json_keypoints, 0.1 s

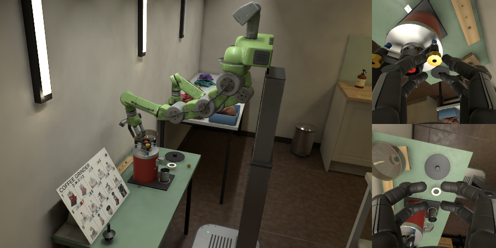R 472 -266 1020, 0 0 -100, -98 -21 0, 20, tips 19 -18 131, 18 18 130, -18 18 130, -18 -18 130. L 600 50 996, -16 -22 -96, 81 -58 0, 25, tips 18 21 147, 18 -21 147, -18 -19 146, -18 19 146. Base. Camera -53 1595 1811, 21 -89 -40, -96 -26 7
{"right": {"points": [471.9, -266.1, 1140.1, 491.7, -261.6, 1020.1, 452.2, -269.9, 1020.1], "thumb": [18.7, -18.3, 130.6], "index": [18.4, 18.1, 130.4], "middle": [-18.4, 17.9, 130.4], "ring": [-18.4, -18.1, 130.2]}, "left": {"points": [618.4, 76.2, 1111.7, 618.1, 36.9, 996.1, 581.2, 63.2, 996.2], "thumb": [18.4, 20.5, 146.8], "index": [18.4, -20.7, 147.1], "middle": [-18.4, -19.0, 146.2], "ring": [-18.4, 19.2, 146.5]}, "base": [0.0, 0.0, 0.000]}

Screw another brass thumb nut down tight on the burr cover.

{"right": {"points": [472.1, -266.2, 1139.9, 491.7, -261.7, 1019.9, 452.5, -270.0, 1019.9], "thumb": [18.7, -18.4, 130.6], "index": [18.4, 18.2, 130.3], "middle": [-18.4, 18.2, 130.0], "ring": [-18.4, -18.2, 130.1]}, "left": {"points": [609.9, 80.1, 1110.6, 629.4, 45.1, 995.2, 583.7, 48.7, 995.5], "thumb": [18.2, 20.8, 146.8], "index": [18.4, -20.8, 147.1], "middle": [-18.4, -20.7, 146.0], "ring": [-18.4, 20.1, 146.8]}}
